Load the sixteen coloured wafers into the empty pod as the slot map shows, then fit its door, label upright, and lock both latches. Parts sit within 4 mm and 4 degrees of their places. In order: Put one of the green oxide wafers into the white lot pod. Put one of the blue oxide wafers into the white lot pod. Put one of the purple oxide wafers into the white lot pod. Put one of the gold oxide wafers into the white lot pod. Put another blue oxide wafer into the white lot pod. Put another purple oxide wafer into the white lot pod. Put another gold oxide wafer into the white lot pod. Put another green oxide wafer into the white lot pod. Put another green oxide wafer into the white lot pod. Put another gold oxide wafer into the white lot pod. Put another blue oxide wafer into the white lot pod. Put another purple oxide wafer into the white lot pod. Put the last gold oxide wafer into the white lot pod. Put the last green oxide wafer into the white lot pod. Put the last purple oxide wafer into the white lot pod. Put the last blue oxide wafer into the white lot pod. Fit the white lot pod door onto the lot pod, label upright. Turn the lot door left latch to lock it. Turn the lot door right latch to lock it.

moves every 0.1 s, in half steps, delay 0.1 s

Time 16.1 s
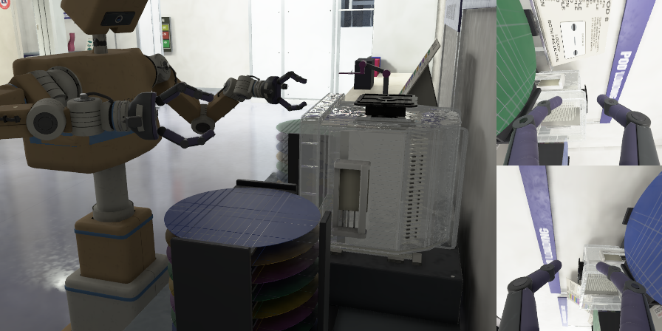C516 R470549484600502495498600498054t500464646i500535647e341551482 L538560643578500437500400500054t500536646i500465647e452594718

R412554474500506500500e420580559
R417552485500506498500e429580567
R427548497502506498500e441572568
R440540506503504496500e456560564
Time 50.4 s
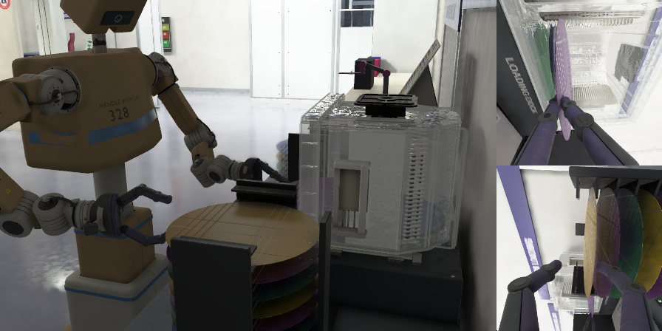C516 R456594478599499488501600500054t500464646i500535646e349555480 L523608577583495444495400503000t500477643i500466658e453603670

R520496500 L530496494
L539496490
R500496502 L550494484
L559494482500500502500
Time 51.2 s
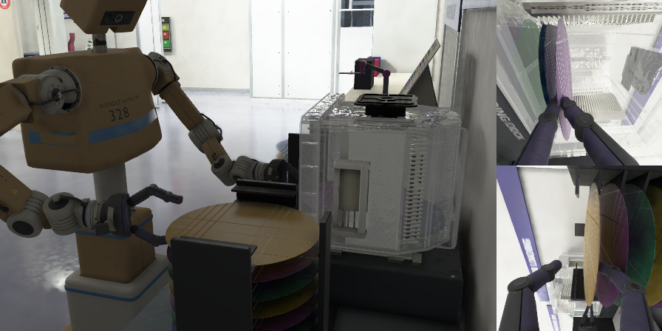C516 R458595478599500488500600500053t500464646i500534646e350557480 L540608571583495444496400503000t500477643i500466658e459596659

hold
L499496504500500500500
hold
hold
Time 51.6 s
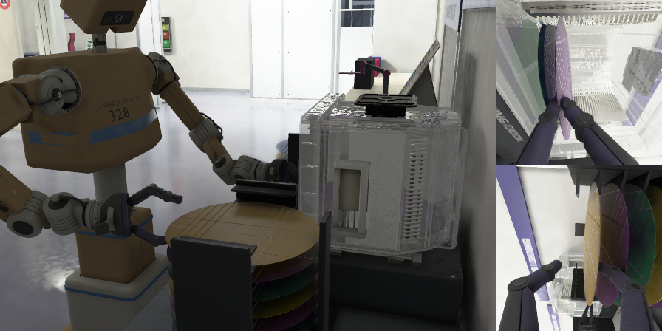C516 R458594478599500488500600500053t500464646i500534646e350557480 L540608571583496444497400502000t500477643i500466658e459596659

L497496504500500500500t500486490i500517499
Ri500502501 Lt500498499i500508500
Lt500530511i500489498
Lt500563512i500474494
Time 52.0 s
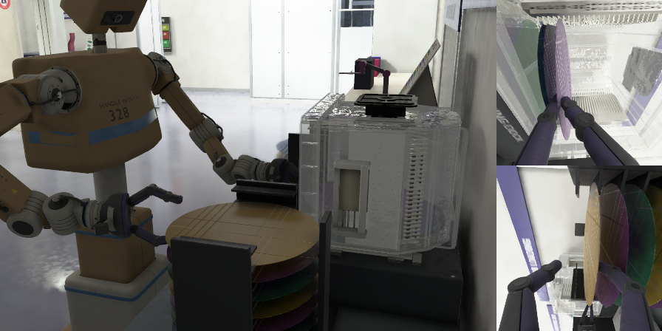C516 R458594478599500488500600500054t500464646i500535647e350557480 L540608571583496444497400502002t500484647i500465658e459596660

Ri500502500 Lt500589500i500465491
Lt500566493i500469490
Li500481493
Lt500513495
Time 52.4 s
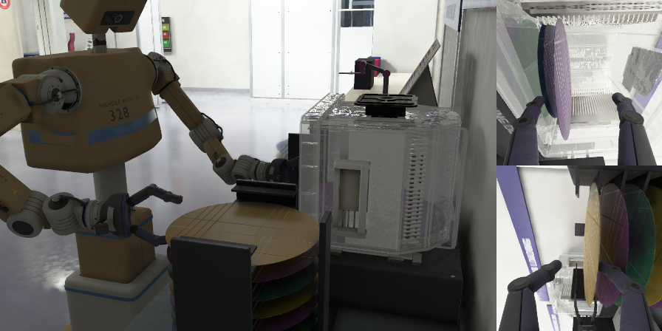C516 R458594478599500488500600500054t500464646i500535647e350557480 L540608571583496444497400502123t500570648i500430648e459596659

hold
Ri500499500
Rt500511502i500498501
Rt500533503i500488506
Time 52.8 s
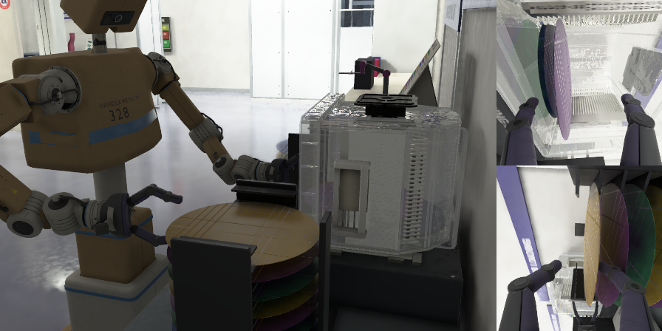C516 R458594478599500488500600500051t500467647i500534647e350557480 L540608571583496444497400502126t500575646i500426647e459596659

Rt500553496i500482508
Rt500563482i500476505
Ri500484502
Ri500487500
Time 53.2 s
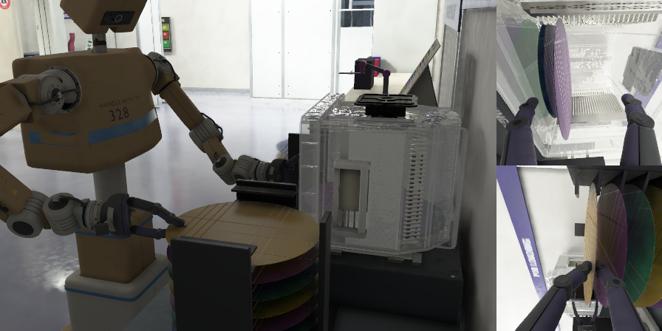C516 R458595478599500488500600500000t500520645i500532657e350557480 L540608571583496444497400502126t500575646i500426647e459596659

Rt500521485i500480499
Rt500520485i500476499
Rt500522483i500473498
Rt500524481i500471497
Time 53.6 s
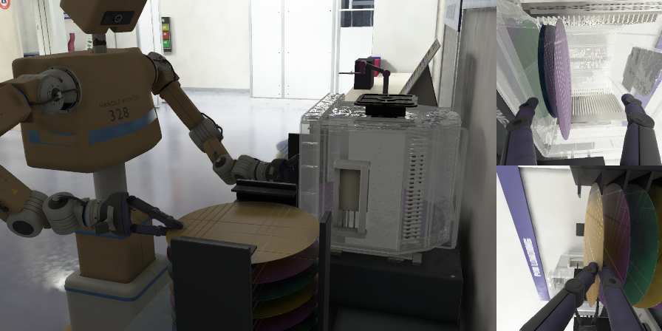C516 R458594478599499488501600500000t500522644i500535658e350557480 L540608572583496444497400502126t500575646i500426647e459596659

Rt500527478i500470497
Rt500528476i500467496 L490496500
Rt500530474i500464495 L472492496
Rt500532471i500462494 L455488493
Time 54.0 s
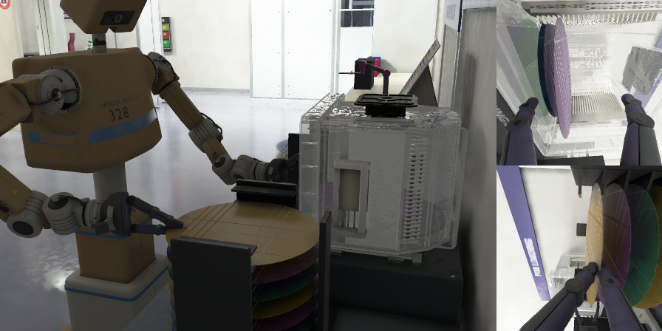C516 R458594478599498488502600500000t500522644i500534658e350557480 L538608571583496444497400502126t500575646i500426647e458597660

Rt500534469i500459493 L441484490498502500500
Rt500535467i500456492 L441482488
Rt500535466i500453490 L455478493498502498500
R495500503500500502500i500451489 L470470496500502498500
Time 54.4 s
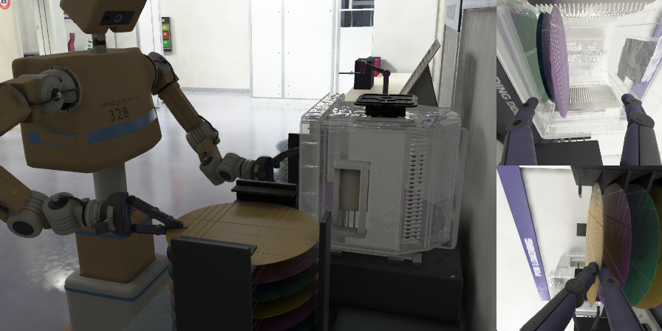C516 R458593478599498488502600500000t500522643i500534658e350557480 L526604568582496443497400503126t500575646i500426647e456599661

R487490505498498498500t500536465i500448487 L488462500500502498500
R476482507499498496500t500536464i500446486 L500460500498504498500
R465476509499496496500t500536463i500442484 L510468500
R454480513499494496500t500536463i500441483 L521478496
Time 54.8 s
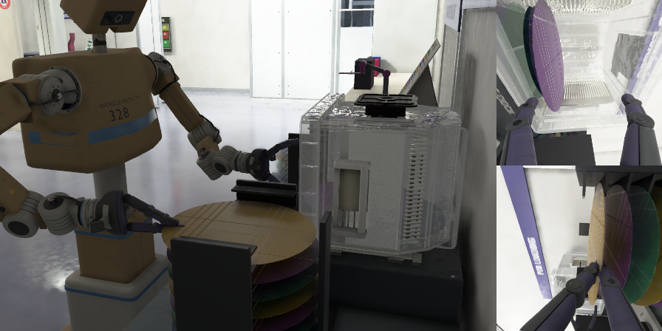C516 R454591478599496489504600500000t500524643i500535658e349554480 L526598568581495441496400503126t500575646i500426647e458598663

R442488513499492496500t500536462i500440483 L537488491
R432494511500488498500t500536461i500439482 L548494485
R423494509500482498500t500537460i500438481 L555498483
R412494508500476498500t500537459 L552498484
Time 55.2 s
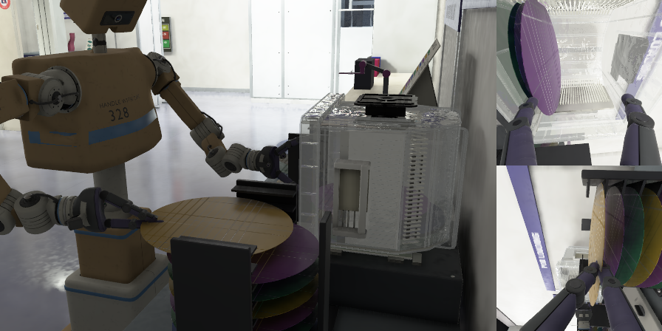C516 R441590480600496497504600500000t500524642i500536658e348545479 L536597564581494441495400504126t500575646i500426647e460594658

R409496508499468496500 L537498491
R416496509499466496500e487500503 L521496496e503486484
R438496512498470498500e478510508 Le506488489
R460496514500478498500e476514507 L502496502e505490495
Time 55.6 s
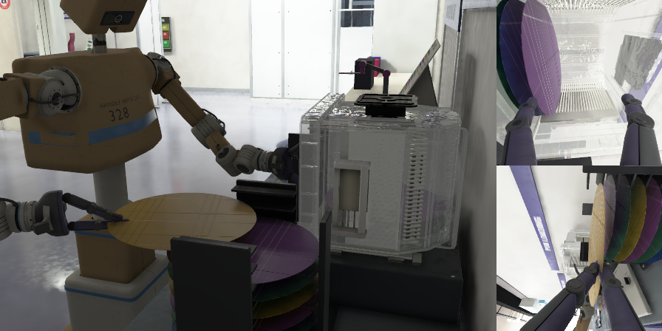C516 R425590482598496518504600501000t500525642i500536658e346542480 L541597562581494441496400503126t500575646i500426647e462591654

R468496516500480498500e478518508 Le501494494
R467498522500478498500e480518508 L496498507t500492500i500508500e497500493
R464496535500472498500e484518507 L483498515500504500500t500487500i500512500e501510523
R466496554500464498500e491514504 L465498530502508500500t500488500i500511500
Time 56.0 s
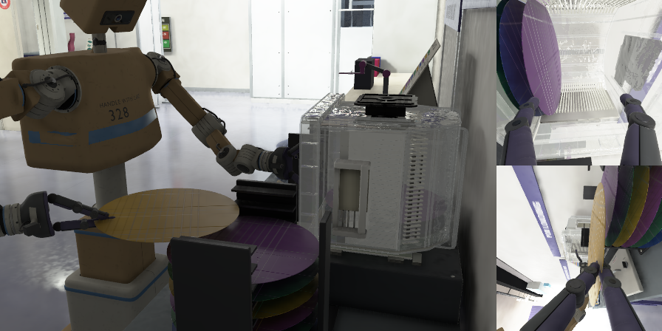C516 R418590486594495533504600502000t500525642i500536658e341543482 L540597563580495441496400503117t500567646i500434647e462591656

R476496577500460498500e495506503 L445500548502510502500t500491499i500510499
R494494591498462498500e492496500 L430500561502514502500t500494500i500510500
R515494603500466498500 L420502571502516502500t500495500i500511500
R533498607500472500500 L418504579502516502500t500495500i500511500
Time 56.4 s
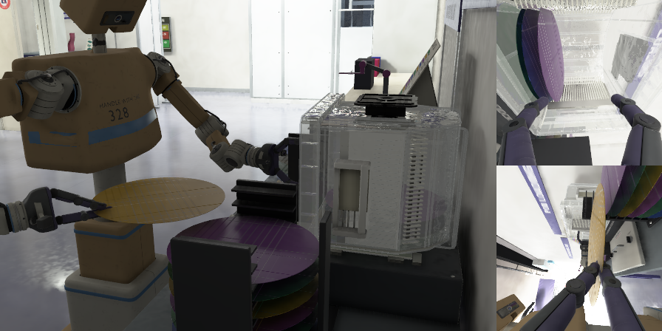C516 R417590506581494558504600504000t500525642i500536658e339543482 L525598576574498433499400501092t500556646i500448647e463597676

R547504608500476500500 L421504586502516502500t500493500i500511500
R558512604498482500500 L428504593502516502500t500493500i500511500
R568522596498486500500 L437504599502514500500t500492500i500512500
R572530586498490500500 L444504603500512500500t500492500i500505500
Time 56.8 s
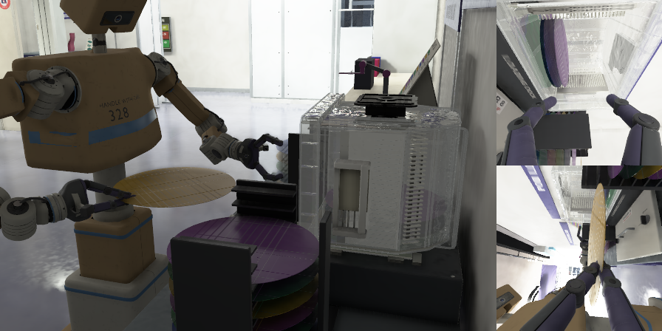C516 R427593524575494566504600504000t500525642i500536658e344546480 L513599592568501427500400500072t500549646i500460647e460597699

R577536581 L453506609498510500500t500492500i500505500
R581540574 L459506610498510498500t500492500
R585542571500504502500 L464504613t500496500
R590544568500508502500e591572506 L470504616t500495500
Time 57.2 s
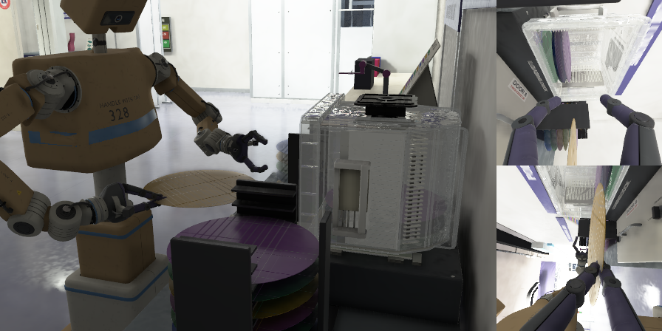C516 R443602538573494568504600504000t500525642i500536658e359559479 L504601614563501423500400500059t500539646i500464647e454589722

R593540564500512500500 L478504616t500498500i500505499
R596534561498516500500 L486504616498498500500i500501500
R597526557500524500500 L495502615498492500500t500498500
R597518555500532500500 L500502616498488500500
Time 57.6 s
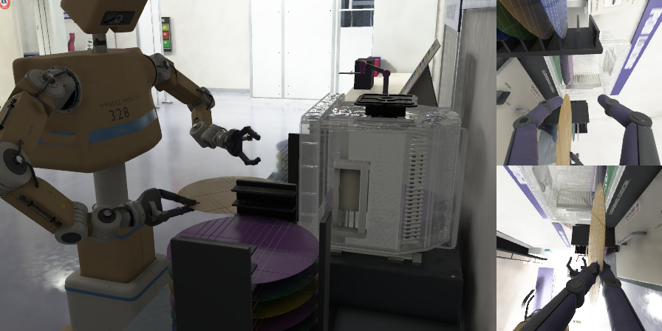C516 R463609550579494561505600503000t500525642i500536658e376573483 L501602637565500424501400500054t500537646i500466647e446576738

R588508551500538500500 L504502617500486498500i500499500
R577502544500540500500 L509500614500484498500
R563498540500542500500 L513500613498482498500
R556496536502542500500 L519500608498482500500
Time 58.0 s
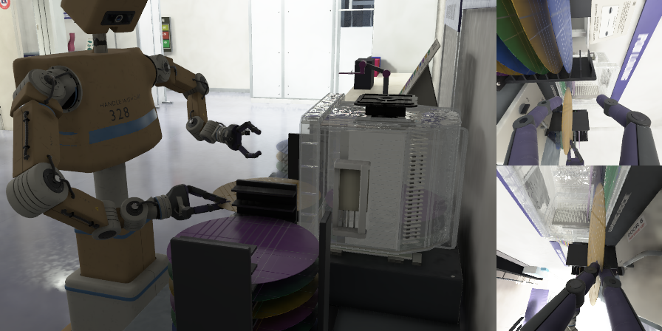C516 R480611559592494539506600501000t500525642i500536658e388587494 L503602660573500431500400500053t500535646i500465647e441564746

R554496534502542500500e548566583 L524500601498480500500
R555496530502542502500e550560594 L534498591500480498500
R554494525502540502500 L544498574500480498500
R559494520502538500500 L548496563500480498500
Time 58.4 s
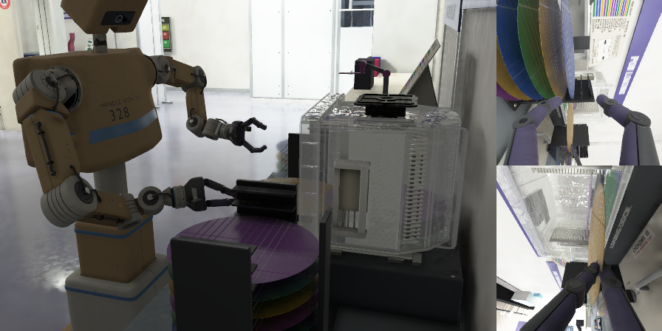C516 R492610565599495513506600500000t500525642i500536658e397598511 L510603679581500441500400500054t500535646i500465647e440559748

R565494511502534500500 L540498545500482500500
R571494502502528500500 L528496530500488500500
R573496491502518500500 L513496515
R567498481502510500500
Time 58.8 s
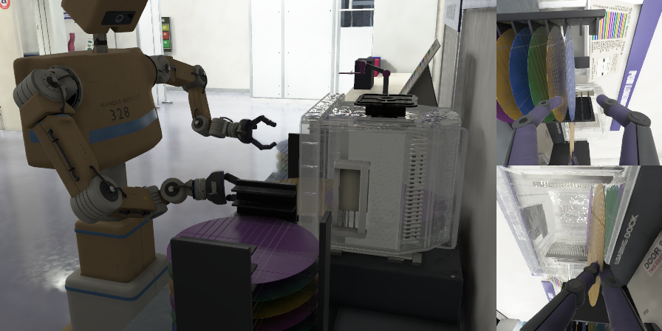C516 R506609566600494495506600499000t500525642i500536658e406602527 L517603687585500448500400500054t500535646i500465647e440558748

R554498476 L496496497500498500500
R539498481
R518498490
hold
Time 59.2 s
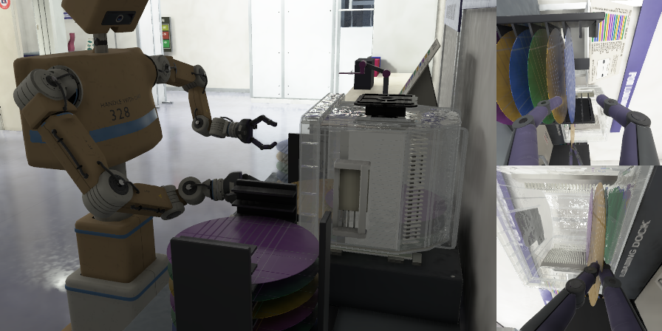C516 R515609563600494493506600500000t500525642i500536658e410600529 L517603687586500449500400500054t500535646i500465647e440559748

R496498497
hold
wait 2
R497498495 L496496497
R495496495 L497496495
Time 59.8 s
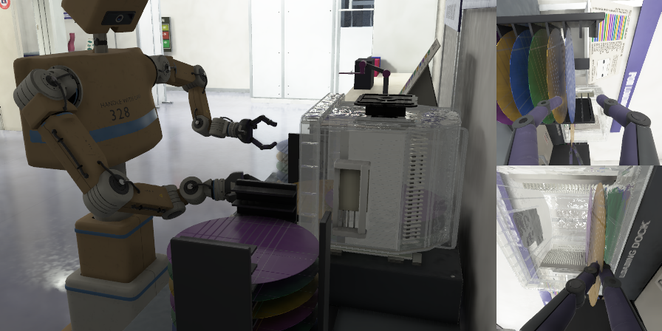C516 R515610563600495493505600500000t500525642i500536658e410600529 L517603687586500448500400500054t500535646i500465647e440559748

R495496495 L497496495
hold
R498498500498500498500 L496496497
R498496500
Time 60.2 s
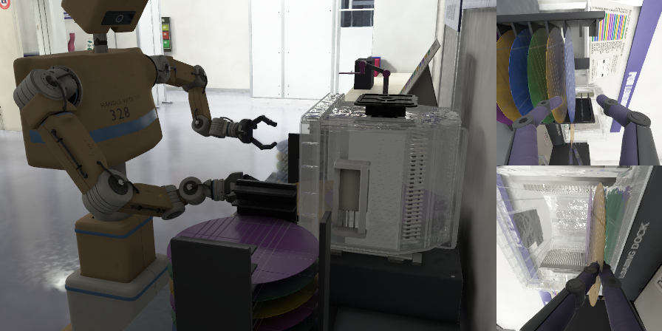C516 R515610562600495493505600500000t500525642i500536658e410600528 L517603686586500449500400500054t500535646i500465647e440559748

L501496496
R501494496 L513496488
R507494495 L524496481
R516496493 L533496476
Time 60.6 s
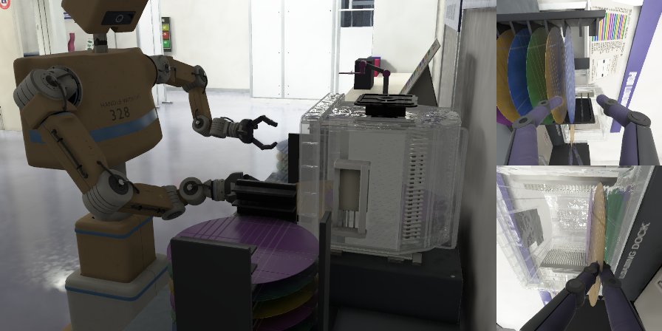C516 R516610562600494493506600499000t500525642i500536658e410599528 L519603685586500448500400500054t500535646i500465647e441560747

R522496490 L538496475
R529496488 L535496477
R538498483 L526496481
R551498480 L512496490
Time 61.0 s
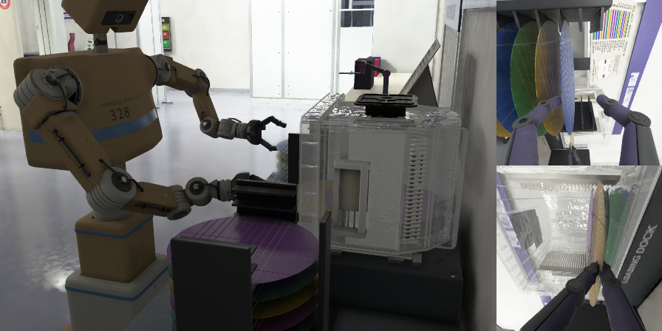C516 R521610560600494493506600499000t500525642i500536658e413598530 L527603680586500448500400500054t500535646i500465647e443564745

R555498479
R551498482
R536498485
R516498491
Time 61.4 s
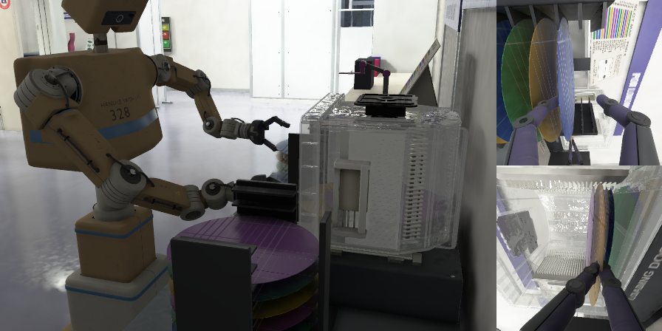C516 R533610556600494493506600499000t500525642i500536658e419594535 L528603680586500449500400500053t500535646i500465647e444564745

hold
hold
Li500499500
hold
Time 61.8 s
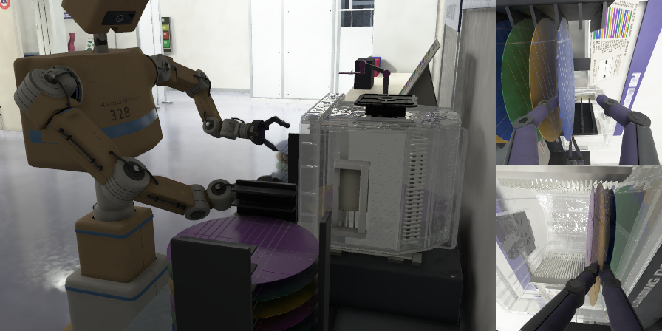C516 R534610556600494493506600499000t500525642i500536658e419594535 L528603680586500448500400500053t500535646i500465647e444564745

Rt500510493i500483499
Rt500489506i500495500
Rt500456514i500511498
Rt500425511i500533492
Rt500420499i500538489
Rt500448492i500527491
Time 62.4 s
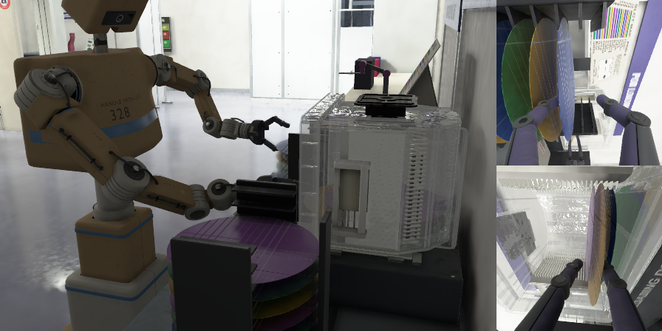C516 R534610556600494493506600499070t500468657i500554654e419594535 L528603680586500448500400500053t500535646i500465647e444564745

Ri500513494
Rt500488495
hold
Rt500495498 Lt500498501i500500501
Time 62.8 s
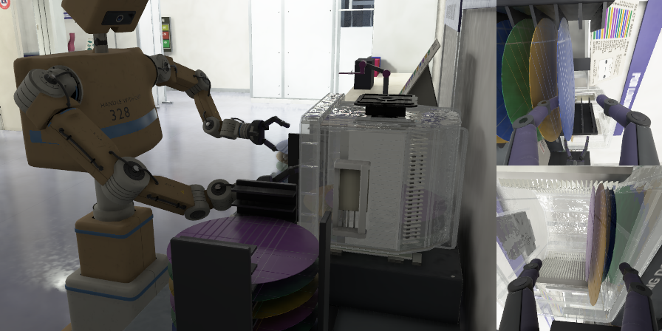C516 R534610556600494493506600499126t500427647i500573647e419594535 L528603680586500448500400500053t500535646i500465647e444564745

Lt500483503i500499503
Lt500460502i500513507
Lt500443492i500520507
Lt500443481i500524505
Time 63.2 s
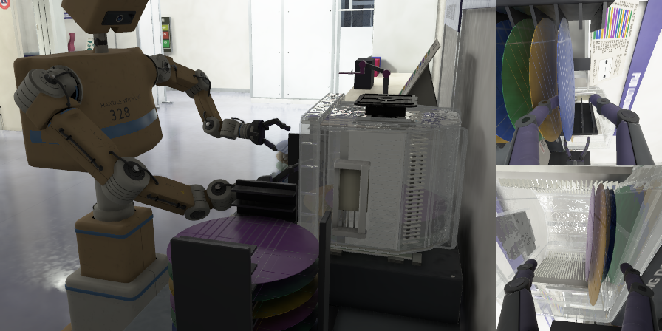C516 R534610556600494493506600499126t500425646i500574647e419594535 L528603680586500448500400500023t500508650i500469652e444564745

Lt500464483
Li500519499
Lt500481487i500525498
Lt500479485i500527497
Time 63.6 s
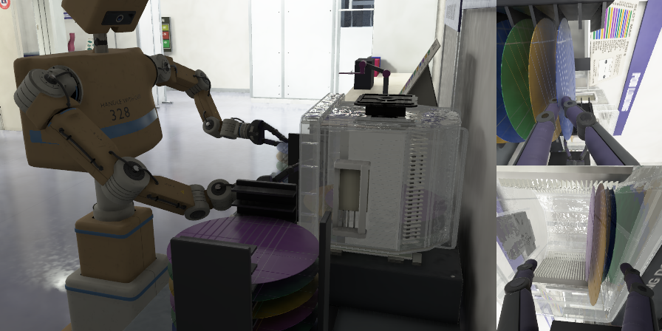C516 R534610556600494493506600499126t500425646i500574647e419594535 L528603680586500449500400500000t500479644i500467658e444564745

Lt500478484i500528497
Lt500476482i500534495
R490494510 Lt500474480i500536494
R477490524 Lt500473478i500539493
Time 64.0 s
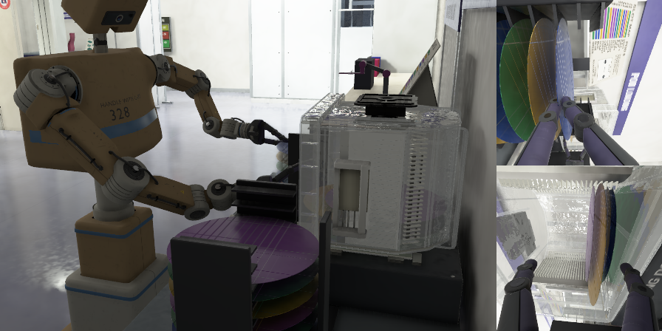C516 R534610556600494493506600499126t500425646i500574647e419594536 L528602680586499448500400501000t500478644i500467658e444564745

R464488537500498500500 Lt500471476i500542492
R456486544 Lt500470474i500545491
R461482541500498500500 Lt500468471i500547489
R472476529500498500500 Lt500467470i500550488
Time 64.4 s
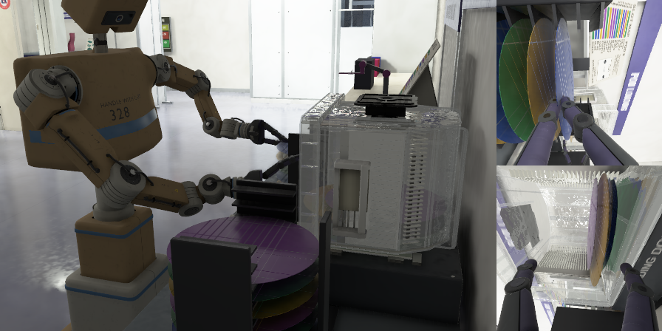C516 R526607565600495494505600499126t500425646i500574647e416597534 L528602680586499448499400501000t500477643i500467658e444564745

R485480515 Lt500467469i500553487
R493488507 Li500555485e494506501
Lt500466468i500558483e483514503
L496502497t500466467i500560482e479516504
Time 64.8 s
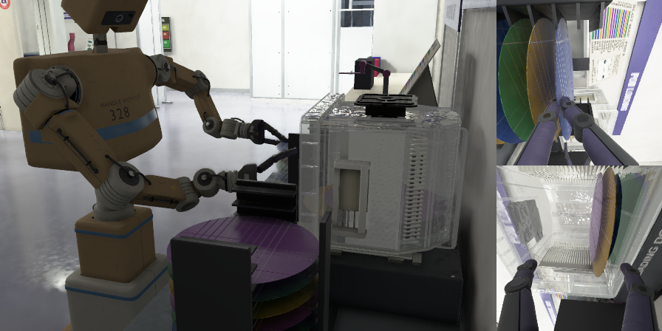C516 R524605567600495495505600499126t500425646i500574647e416597534 L528602680586499449499400501000t500477643i500467658e442565746

Lt500465466i500562480e475520503
Lt500465465e473522503
R496498497e505494497 Li500563479e471524502
Lt500464464e467528499
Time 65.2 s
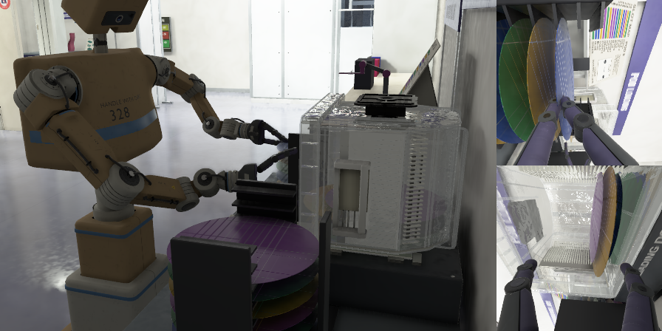C516 R524605567600494495506600499126t500425646i500574647e416596533 L528602679586499449499400501000t500478643i500467658e437569746

Lt500464463i500563478e464532497
Li500564477e458538493
Lt500463462i500562479e455542489
Lt500463461i500563478e454546484
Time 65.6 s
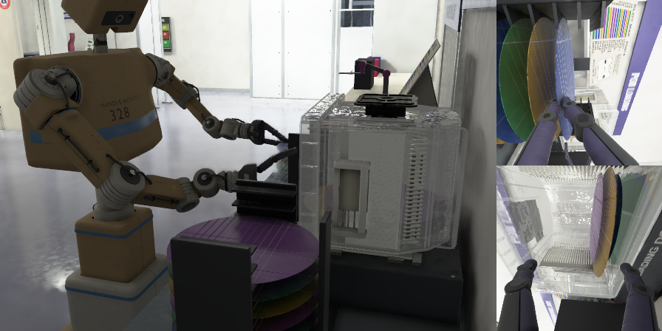C516 R524605567600494495506600499126t500425646i500574647e416596533 L528602679586499449500400501000t500478644i500468658e428576745

Li500562479e453552478
Li500563478e455556470
Lt500463460i500562479e458556465
Li500563478e464556458
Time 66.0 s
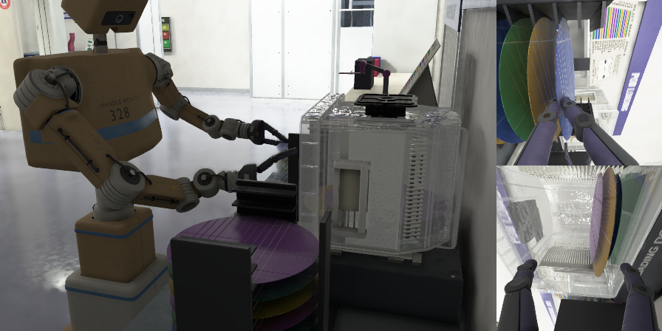C516 R524605567600494495506600499126t500425646i500574647e416596533 L528602679586499449500400501000t500478644i500468658e419587740

L498500500i500562479e467558450
Li500563478e474556446
Li500562479e479554443
Li500563478e486550440
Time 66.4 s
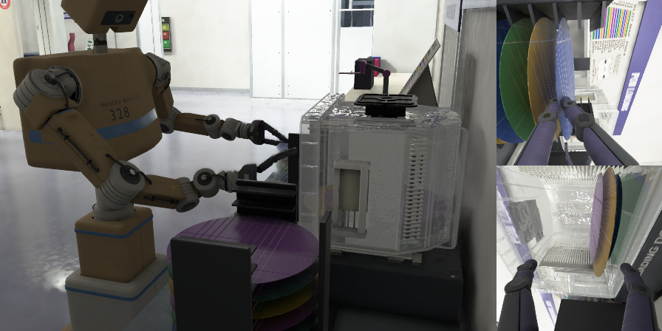C516 R524605567600494495506600499126t500425646i500574647e416596533 L528602679586499448500400501000t500478644i500468658e413598729

R498484500 L491492502500500498500i500562479e489536455
R500468498500498500500 L484482507497502495500i500563478e486514479
R505464497500496500500 L473476513497502493500i500562479
R512470492 L464476517497504493500i500564477
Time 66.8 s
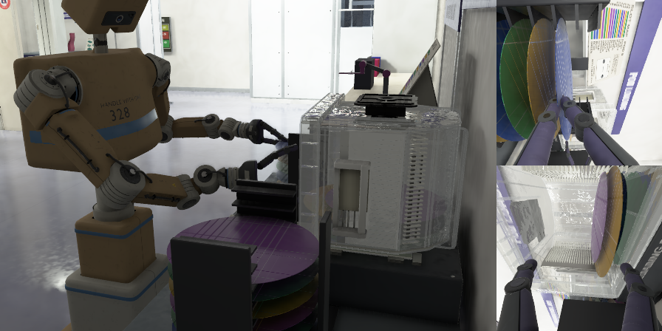C516 R525601567600495496505600499126t500425646i500574647e417594531 L526600681585497448498400502000t500477643i500467658e409602724

R525484487 L455484521497506495500
R542490482 L449490528497510495500
R553496480 L442494535498514498500
R555498479 L432496543500520498500
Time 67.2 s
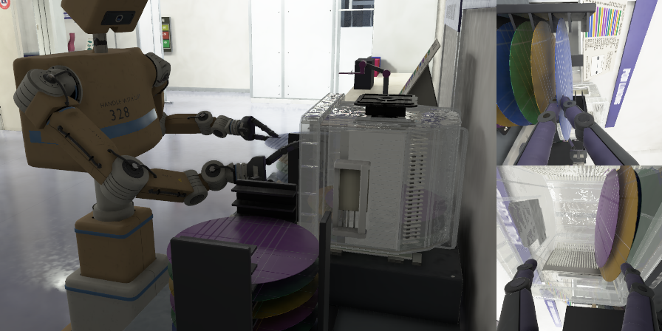C516 R534599564600494496506600499126t500425646i500574646e421591533 L515599687582495443496400503000t500477643i500467658e401597729

R545496481 L427494548500526498500i500563479
R533496486 L422496551498534498500i500564478
R518496490 L424496543498538498500i500563479e499448545
Rt500502500i500497500 L428496532498540498500i500564477e514452542
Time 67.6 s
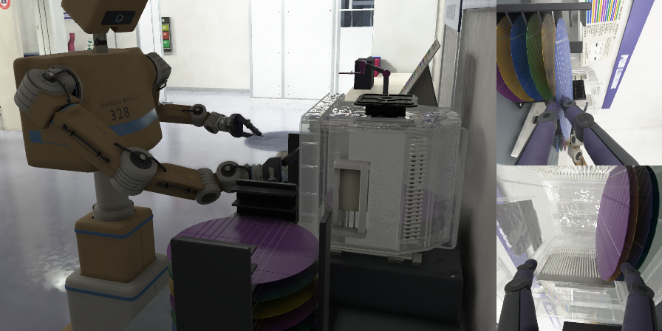C516 R541599561600494497506600499126t500425646i500574646e425588537 L498599697566495425497400504000t500477643i500467658e395586738

R485498495500498500500t500512500i500488500 L432496513498540498500
R466498497500496502500i500488500 L433494496498540498500i500563479
R440500496502492502500t500510500i500489500 L435496470498542498500i500564478
R417498497502488502500t500507500i500489500 L437496448498540498500i500563479
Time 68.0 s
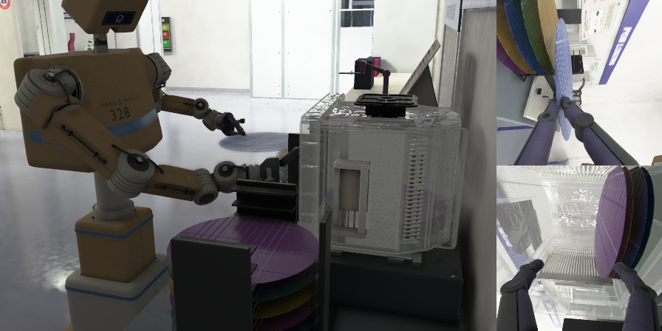C516 R535600561600496499504600500107t500437646i500561647e421590529 L486599696546495411498400505000t500477643i500467658e399576745

R401498494500484502500t500506500i500488500 L442496425500538500500i500564478
R389500493499482504500t500506500i500489500 L450496406500534500500i500563479
R384500486500482502500t500506500i500489500 L463500392498526500500i500564478
R384502480500484502500t500507500i500488500 L476504387498520498500i500563479
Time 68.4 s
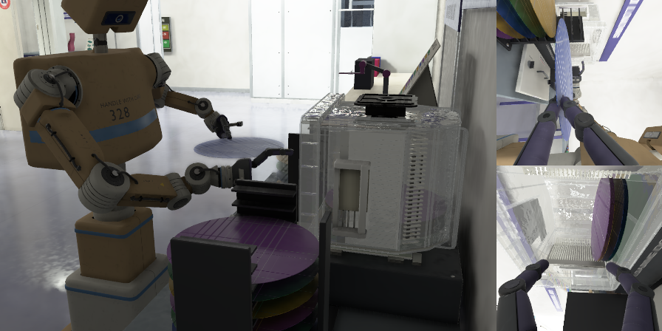C516 R514600560599499510501600500086t500445647i500548647e408592511 L476599678524495403499400505000t500477643i500467658e404575747

R388502467500486502500t500508500i500488500 L489510385500514498500i500564478e535546479
R394502458500488500500t500508500i500495500 L501516388500510500500i500563479e541554472
R396502448500488498500t500508500i500495500 L511522388500506500500i500564478e546560465
R398502442500490498500t500508500 L517526389i500563479e548562457
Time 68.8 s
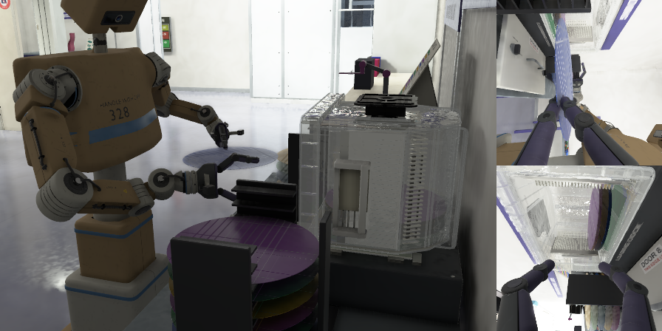C516 R490601551598500520500600500064t500457647i500537647e391588496 L476603652516494401499400506000t500477643i500467658e412585741

R401502435500492498500t500508500 L523528390i500564478e546564446
R404502429t500502499i500493499 L528530392502496500500i500563479e542566435
R409502426t500501500i500499500 L532528392502490500500i500564478
R416500421500500498500t500505499i500494499 L538526395502484500500i500563479
